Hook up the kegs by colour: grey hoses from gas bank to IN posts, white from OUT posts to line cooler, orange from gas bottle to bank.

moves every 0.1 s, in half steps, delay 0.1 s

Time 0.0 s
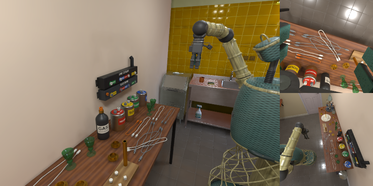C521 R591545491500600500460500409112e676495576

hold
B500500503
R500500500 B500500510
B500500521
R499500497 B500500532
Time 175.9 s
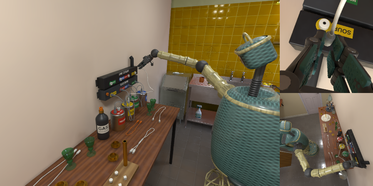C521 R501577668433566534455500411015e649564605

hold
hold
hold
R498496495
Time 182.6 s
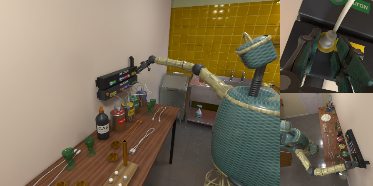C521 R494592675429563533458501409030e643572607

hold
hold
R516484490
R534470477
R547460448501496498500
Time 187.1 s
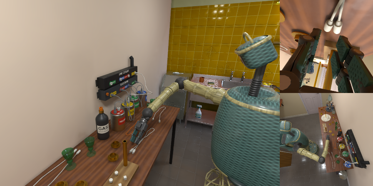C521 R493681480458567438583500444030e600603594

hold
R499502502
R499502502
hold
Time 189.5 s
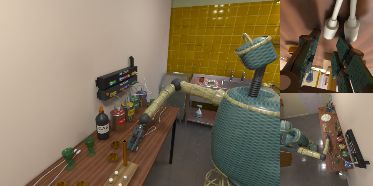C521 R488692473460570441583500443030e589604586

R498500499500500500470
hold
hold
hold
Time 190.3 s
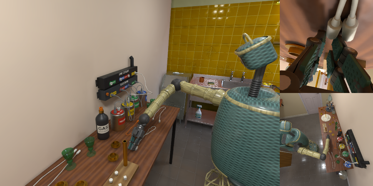C521 R488692473460570441582500443015e589604586

hold
R500498500
hold
R500488500
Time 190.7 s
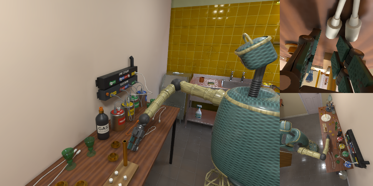C521 R488692473460570441582500443030e589604586

R498476499
R499470497
R501474498
R500486500
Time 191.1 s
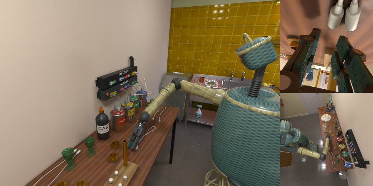C521 R488687473460570441583500444030e589602586

hold
R498500499
hold
hold
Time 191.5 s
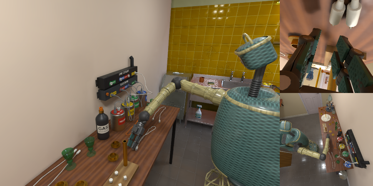C521 R488686473460570441582500443030e590601586

hold
R502502501493498505485e517532515
R504504502486494509500
R506506505479490514500
R506508505474490516500
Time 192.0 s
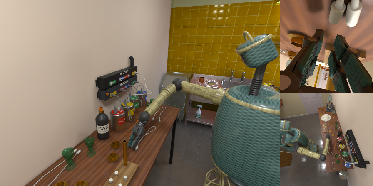C521 R488686473459566437584500445014e593607589

R505512507477492515500e550612521
R504518505483494511500e537582512
R503522499490496506500e521556504
R500520500e510534498
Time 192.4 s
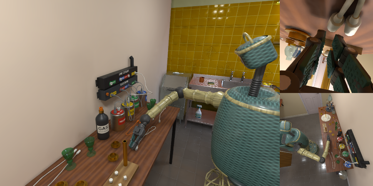C521 R489689475458551425587500451015e602628593

R500514500
R503510499500500500485
hold
hold
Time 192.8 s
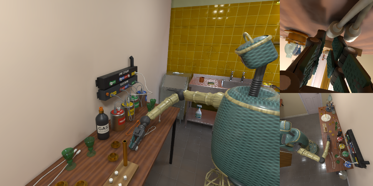C521 R489691475457549424587501451014e603633593

hold
hold
hold
R500508500
R487508507501504498500
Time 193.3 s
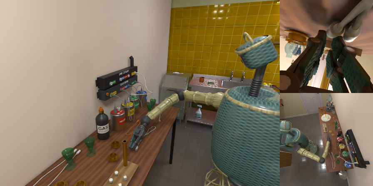C521 R489691475457549424587501451012e603633593

R474508516501508498500
R463514524503510499500
R460514524503512499500
R470514518501510498500
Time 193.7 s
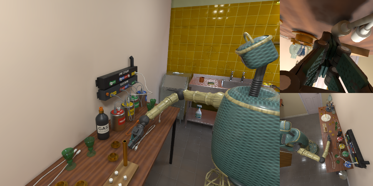C521 R484690477454549426585500447000e601631592

R486512509
hold
hold
hold
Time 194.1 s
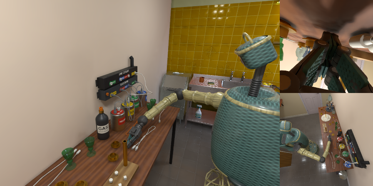C521 R480692480451550428583500444000e600630592

hold
R505480503500500500512
R516464504504500497536
R534468504514502491500e495414509
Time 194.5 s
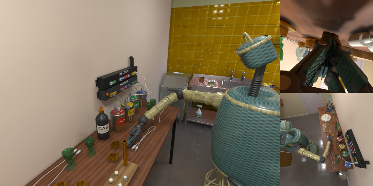C521 R481691480451550428582500443000e600628592

R546484502522502484500e487388503
R543494500522502484500
R533498501520502488500e477392484
R520500501513500493500e484434487
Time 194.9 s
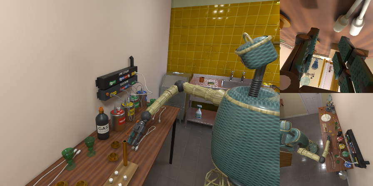C521 R489686481455562436582500442036e598607593

R506500501505500496500e494480495
Re498500499
hold
R496498498
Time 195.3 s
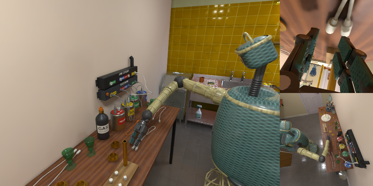C521 R492687481457567439581500442036e597599591

R485502490504498497500
R473506486507498495500
R475516487507500495500
R488522494
